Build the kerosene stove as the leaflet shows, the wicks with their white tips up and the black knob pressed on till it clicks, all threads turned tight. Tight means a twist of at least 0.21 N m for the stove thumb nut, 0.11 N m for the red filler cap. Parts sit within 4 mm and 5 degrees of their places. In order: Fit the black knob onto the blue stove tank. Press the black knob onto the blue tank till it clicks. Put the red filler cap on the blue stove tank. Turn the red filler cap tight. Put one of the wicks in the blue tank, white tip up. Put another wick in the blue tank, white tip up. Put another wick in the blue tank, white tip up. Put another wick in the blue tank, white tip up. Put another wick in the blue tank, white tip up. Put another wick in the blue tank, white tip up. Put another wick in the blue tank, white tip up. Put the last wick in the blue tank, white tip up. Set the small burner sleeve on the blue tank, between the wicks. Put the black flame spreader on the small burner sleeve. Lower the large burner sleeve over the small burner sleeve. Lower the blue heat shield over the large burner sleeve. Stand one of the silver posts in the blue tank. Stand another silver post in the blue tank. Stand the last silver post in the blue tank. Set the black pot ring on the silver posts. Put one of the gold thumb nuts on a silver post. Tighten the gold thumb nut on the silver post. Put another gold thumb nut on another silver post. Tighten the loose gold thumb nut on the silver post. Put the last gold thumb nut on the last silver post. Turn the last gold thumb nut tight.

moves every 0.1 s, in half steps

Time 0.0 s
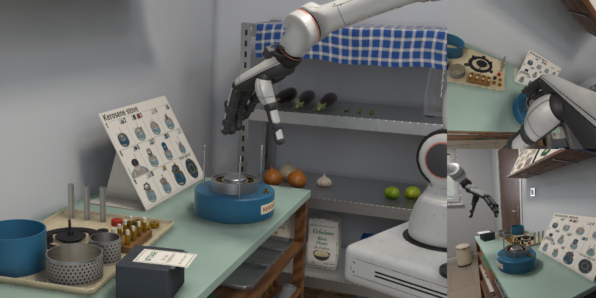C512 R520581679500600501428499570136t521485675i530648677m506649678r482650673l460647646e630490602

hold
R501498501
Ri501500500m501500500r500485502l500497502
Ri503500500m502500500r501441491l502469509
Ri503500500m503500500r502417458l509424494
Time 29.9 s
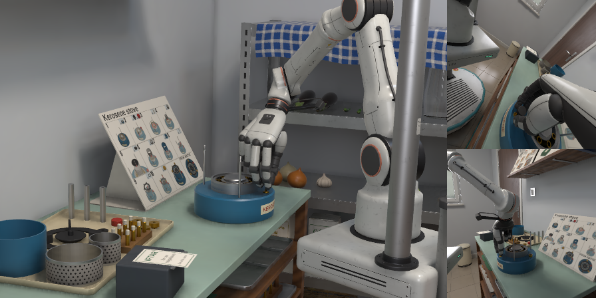C512 R535626734500600500449500414015t521549677i533585678m509584677r486558590l469556582e586508685

Rr500500503l500500502
Rr500499502
R500500500l501499501
R500504500
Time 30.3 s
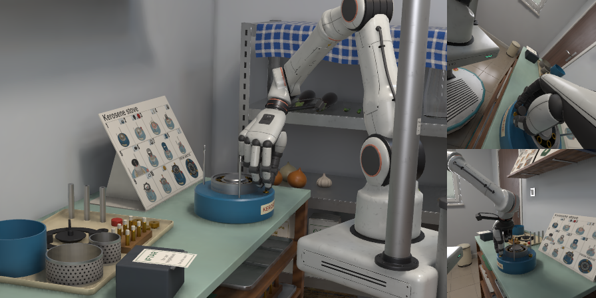C512 R535626734500600500449500414015t521549677i533585678m509584677r486557592l470556583e586508685

R501506502
R503506501
R502504499
R502504499
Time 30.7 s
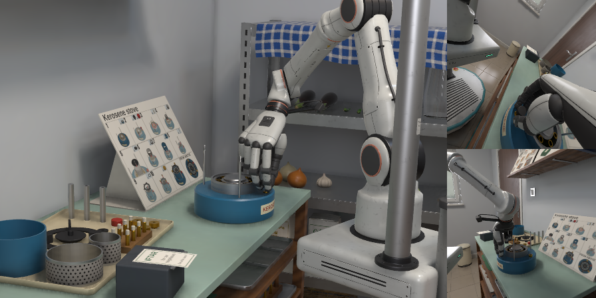C512 R535627734500600500449500414015t521549677i533585678m509584677r486557592l470555583e585508686

R500504500
R500504500
hold
R502502499r500500501l500500501
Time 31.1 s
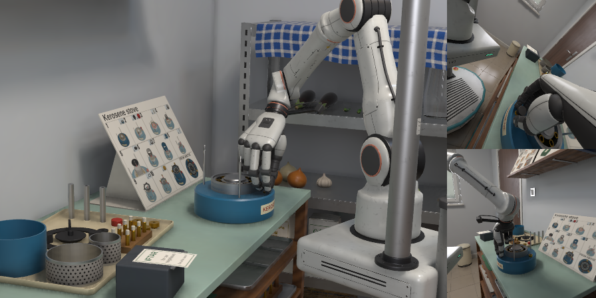C512 R535628734500600500449500414015t521549677i533585678m509584677r486557592l470555584e585508687

R502504499
hold
hold
Rt501500500
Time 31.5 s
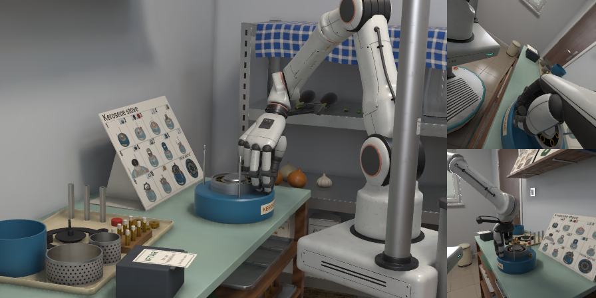C512 R535629734500600500449500414015t521549677i533585678m509584677r486557593l470555584e585508687

hold
hold
hold
Rt500494500i500505500m500506501
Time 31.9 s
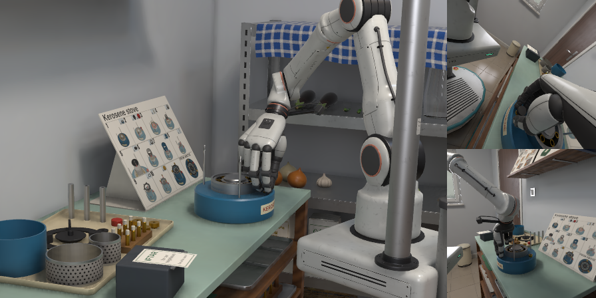C512 R535629734500600500449500414015t521548677i533585678m509585677r486557593l470555584e585508687

Rt500491500i500508500m500509501
R501498497m500507500
hold
R502498499
hold
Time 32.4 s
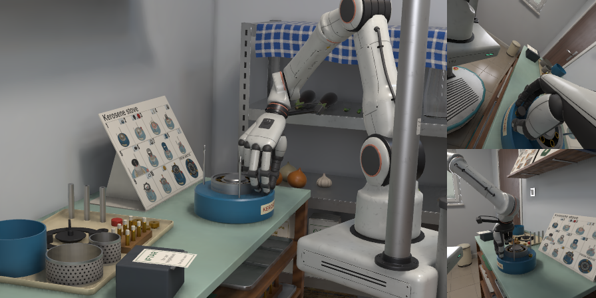C512 R535629734500600500449500414032t521540677i534593678m509593678r486557593l470555584e585508687

hold
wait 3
R501494497
R501488497
R501486497
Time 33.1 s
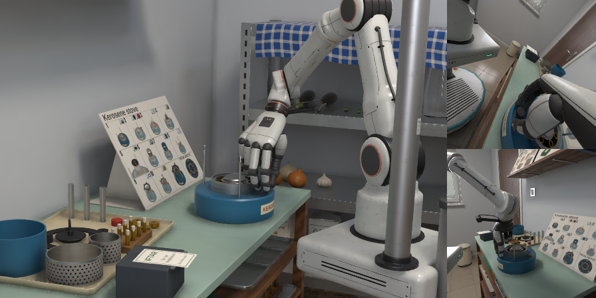C512 R535627734500600500449500414032t521540677i534593678m509593678r486557593l470555584e585508686

R501486497
R501488497
hold
hold
Rt500502500i500499500
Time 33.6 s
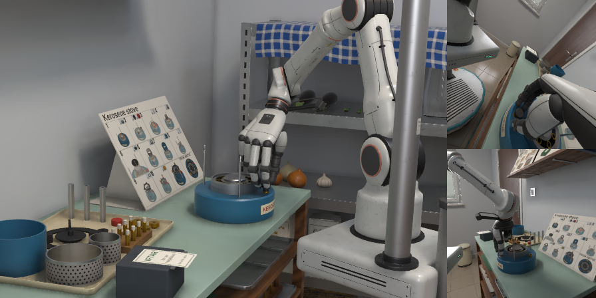C512 R535626734500600500449500414032t521540677i534593678m509593678r486557593l470555584e586508685

R499500498t500507500i500493500m500494500
R499502498i500494500m500489500
Rt500506500i500494500m500494500
R502500499t500505500i500494500m500495500
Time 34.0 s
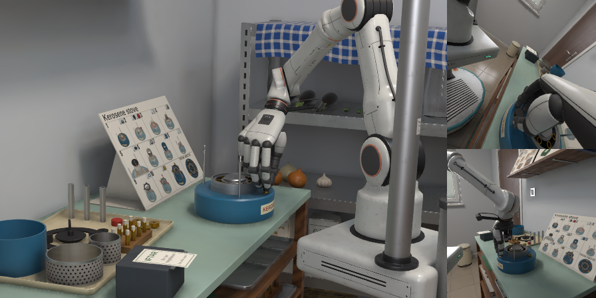C512 R535626733500600500449500414019t521546677i534586678m509586678r486557593l470555584e586508685

Rt500504498i500498499m500499499
Rt501510497i499496498m500495498r500501497l500501497
Rt501516495i499494497m500493496r500500496l501501496
Rt501511497i499495499m500494498r500500496
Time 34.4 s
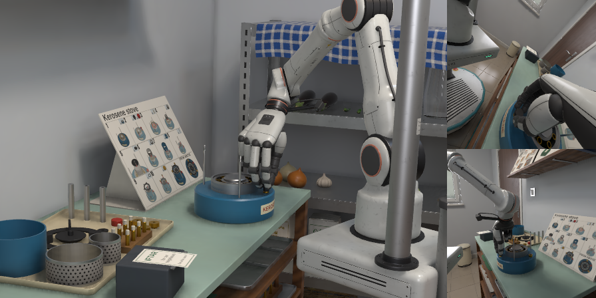C512 R535626733500600500449500414016t522548676i534585678m509585678r486557590l470556581e586508685

Rm500494498r500500496l501501496
Rr500500496
Rt501513496i499494498m500493497r500501496l500501497
R502502499t501517495i499492497m499491496r499501496l500501497
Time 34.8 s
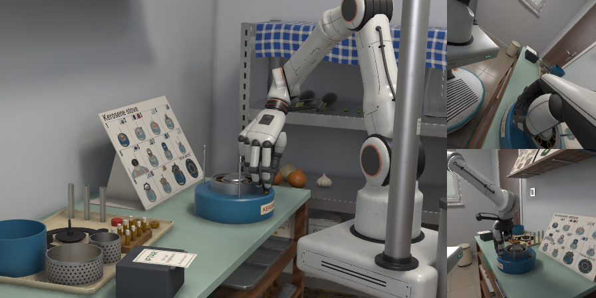C512 R535626733500600500449500414016t522548676i534585678m509586678r486558585l470558577e586508685

R502506499r499501496l500501497
R502510499t501519494i498491497m499489496r499501496l500501497
R502512499t502523492i498490496m500488495r500501497l500501497
R502516499t502526491i498488496m500487495r500502498
